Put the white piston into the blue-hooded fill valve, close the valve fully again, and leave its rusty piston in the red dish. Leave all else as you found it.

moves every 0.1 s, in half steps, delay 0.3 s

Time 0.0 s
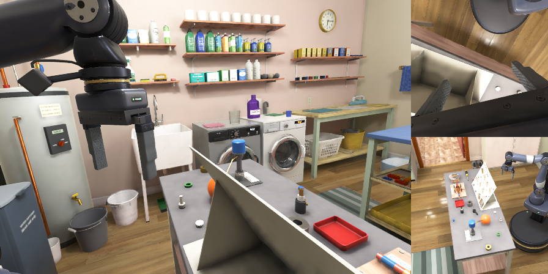C513 R462528325500600500412500547110e379475320

hold
R500496500
R500488500e500488500
R500478500e500476500
R500466500e500464500
R500458500e500460500
R500448500e500458500
R500450500e500458500
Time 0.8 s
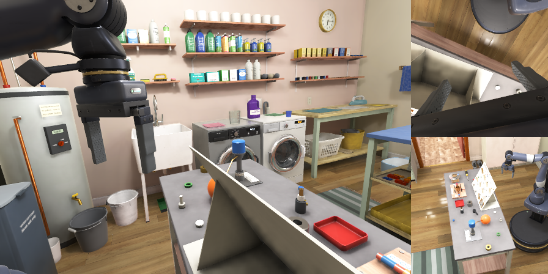C513 R462524325500600500412500547110e379473320

R500454500e500458500
R500460500e500458500
R500460500e500458500
R500458500e500458500
R500456500e500458500
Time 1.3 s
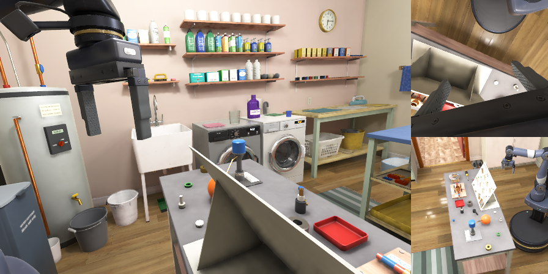C513 R462511325500600500412500547110e379462320

R500460500e500458500
R500460500e500458500
R500456500e500458500
R500458500e500458500
R500460500e500458500
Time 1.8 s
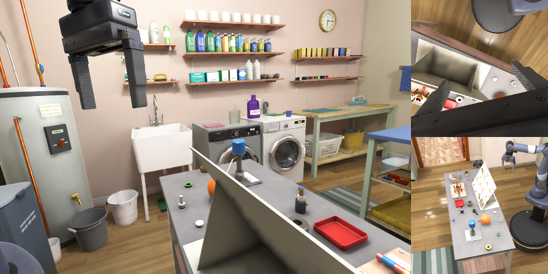C513 R462500325500600500412500547110e379450320

R500458500e500458500
R500458500e500460500
R500460500e500460500
R500462500e500458500
R500468500e500458500
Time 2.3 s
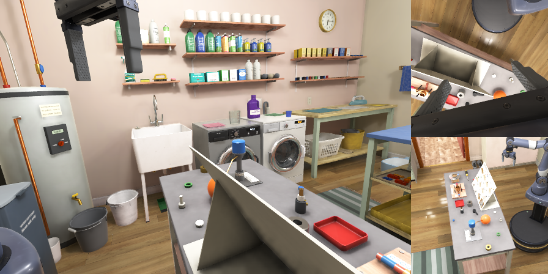C513 R462488325500600500412500547110e379439320

R500476500e498466500
Re498482500
hold
hold
hold
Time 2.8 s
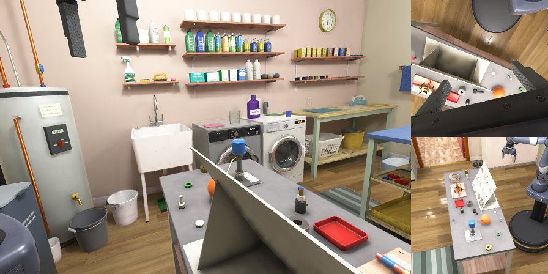C513 R462480325500600500412500547110e379428320

hold
B501499500
B507494502
B517487505
R506500503 B527479507
B536471509
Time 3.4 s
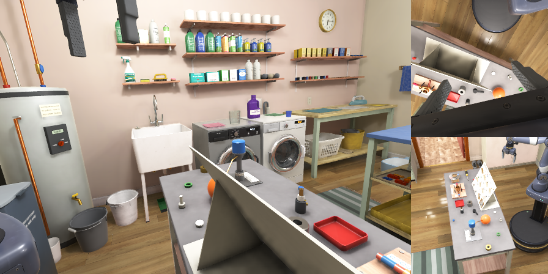C513 R463480325500600500412500547110e379428320

B543465511
B547463512
B549462513
B548463513
B546464512
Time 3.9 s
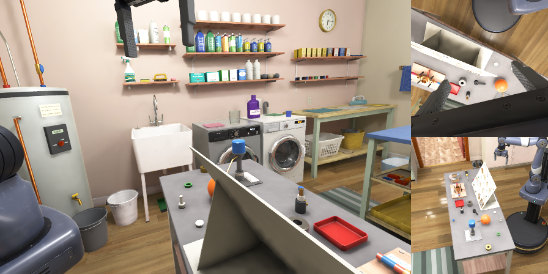C513 R483480337500600500410500544110e397428328

B539469510
B532475508
B522482506
B512490503
hold
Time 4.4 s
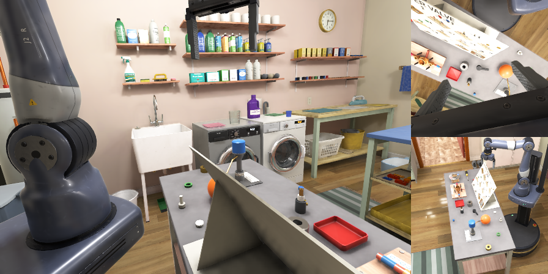C513 R510480355500600500409500541110e425428342

hold
hold
hold
hold
R504508519500512500500
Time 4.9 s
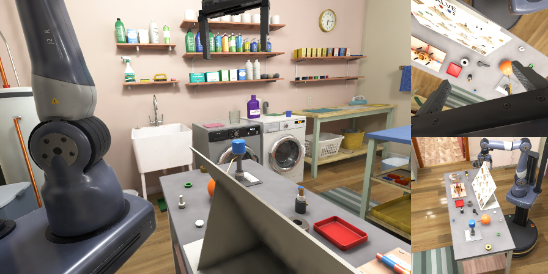C513 R514480358500600500408500540110e432428346

R509520540500522500475
R514532562500526500500
R518540577500526500500
R518544587500526500500
R520548592500526500500
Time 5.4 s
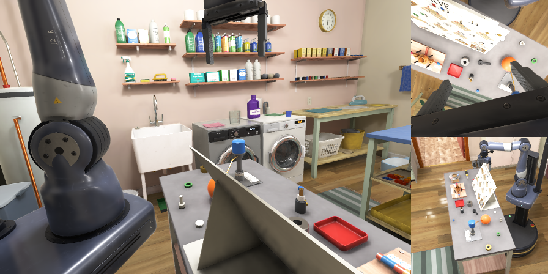C513 R516483363500600500413500549102e433428346

R520548593502526500500
R520548592502526500500
R520548592502528500500
R520550592500528500500
R520550592500526498500
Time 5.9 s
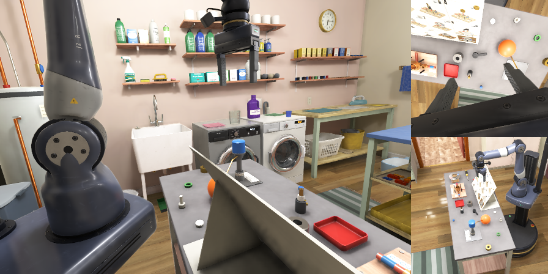C513 R521495387500600500428500569085e444429351

R520550592502526498500
R518548589502526500500
R518548587502526500500
R518550587500526498500
R518552587500526498500
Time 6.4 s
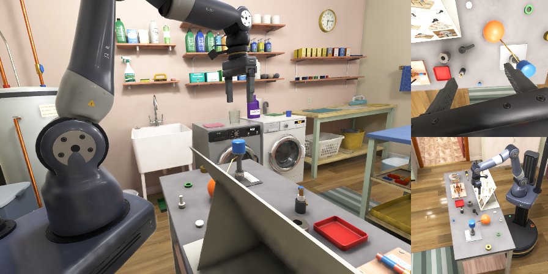C513 R526509412500600500448500585085e458433364

R518552587502526500500
R519552585502526500500
R519554585502526500500
R517554583502526498500
R517556581500526498500
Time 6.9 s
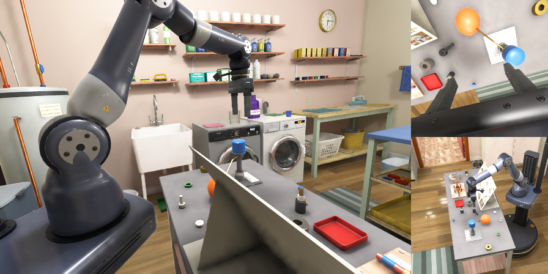C513 R531523437500600500470500595085e470444380

R516556575500526500500
R513552556502526500500
R507542535502524498500
R502522514502516498500
hold
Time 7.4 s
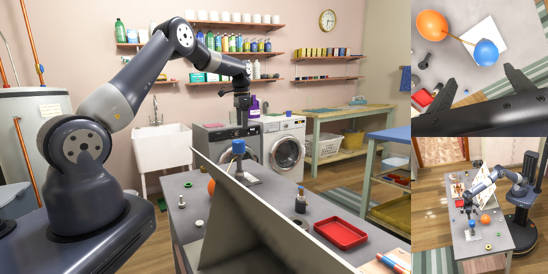C513 R536538458499600499495501600085e479461397

hold
hold
hold
hold
R498496498
hold
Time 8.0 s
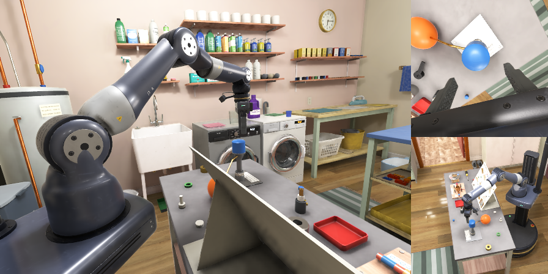C513 R536542462500600500504500600085e481466401

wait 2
R486512496
R475524495
R476530497500500500500
R484532498
R492546499
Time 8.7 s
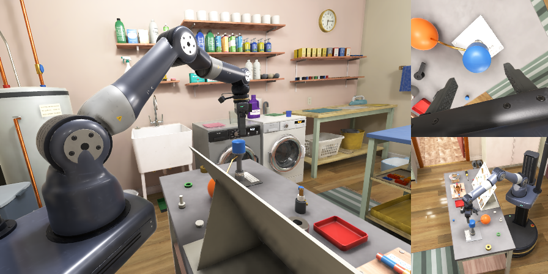C513 R535544461500600500504500600085e480466401

R496554497
R498552498
R498540498
R498528498
R498518498
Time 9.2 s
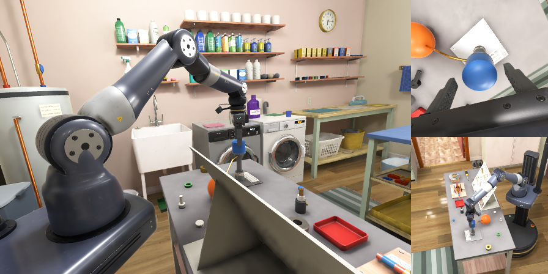C513 R532556461500600500504500600085e480467402

hold
R500502498
R500498498500500500460
R500498498500500500460
R498498498500500500460
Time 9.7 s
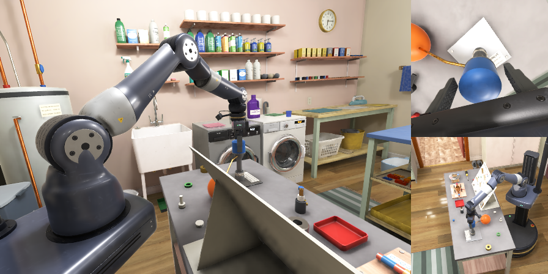C513 R532562461500600500504500600085e481469403

R498498498500500500460
R498498498500500500460
R499498496500500500460
R499496496500500500490
R499488496500500500490
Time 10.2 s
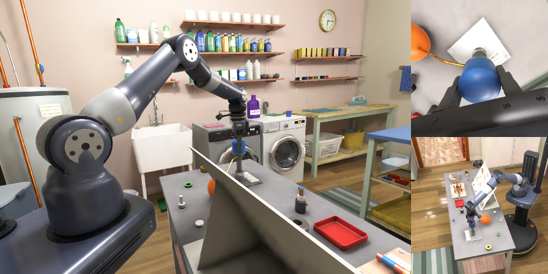C513 R532562462500600500504500600059e481470403

R499478496500500500490
R500464498
R500460498
R500450498
R494446497500502500500
R471452490500514500500
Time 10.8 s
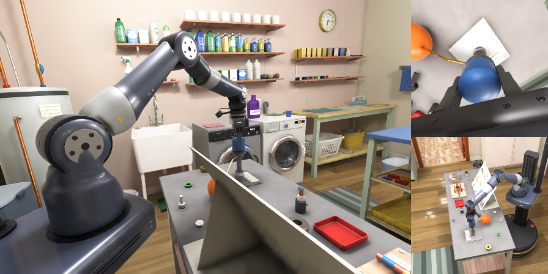C513 R532558461500600500504500600058e481468403

R442464480500526500500
R419486473500532500500
R409510469500532500500
R413536470498532502500
R421554473498532502500
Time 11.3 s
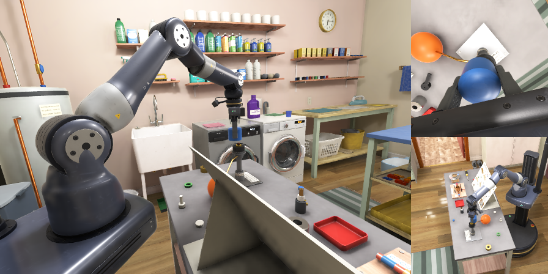C513 R526546459500600500514500599058e475459398

R435572477500534500500
R448582481502532500500
R460592484500532500500
R471596488500532500500
R481596491500532500500
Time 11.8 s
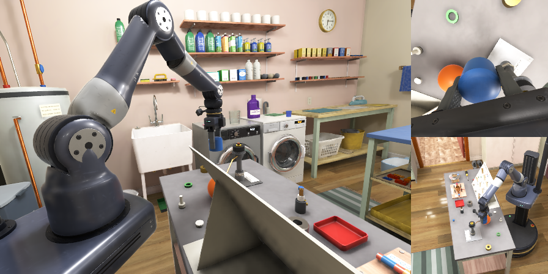C513 R504558452500600500544500590058e465451396

R487592494500534500500
R492572497500532500500
R496552497502530500500
R500528498502518500500
hold
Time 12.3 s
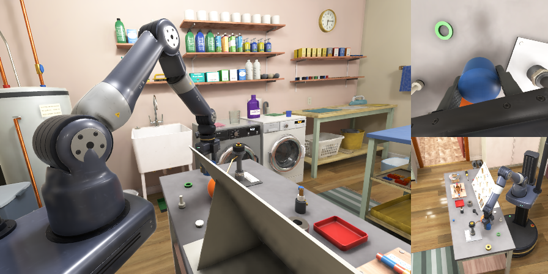C513 R497584450500600499569501572058e468461405

hold
hold
R498514498500500498500
R498530498
R498530498
R500520498500500500515
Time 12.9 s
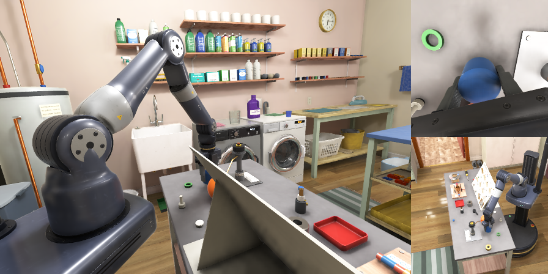C513 R497591450499600500578500562058e470465408

R500510498
hold
hold
R500494498
R500480498
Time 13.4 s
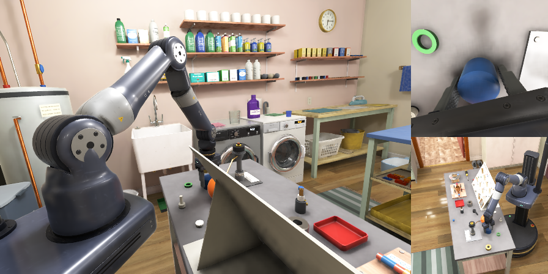C513 R497597450500600500578500562070e472469410

R498462498
R498446498
R500438500500502500500
R502434500500516500500
R502434500500532500500
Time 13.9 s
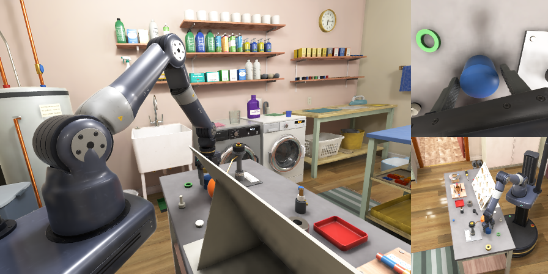C513 R497593449500600500578500562073e471466409

R506428499500538500500
R510422501500538500500
R516420504500538500500
R523422507500540500500
R533428511500538500500
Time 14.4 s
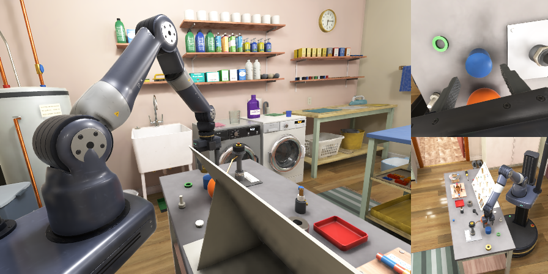C513 R497576450500600500589500546073e466456401

R543432514500538500500
R554442515500538500500
R562456519500538500500
R570470522500540500500
R574482522500538500500
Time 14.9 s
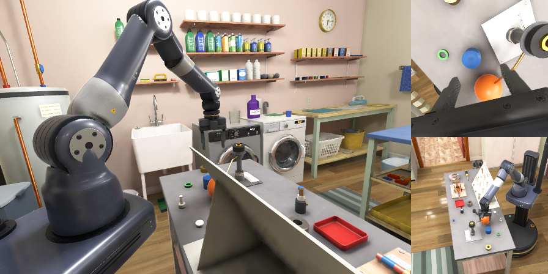C513 R505555452500600500599500511073e465450395

R572494522500538500500
R566502519500538500500
R550508515500538498500
R535508511500536498500
R518504504500522500500
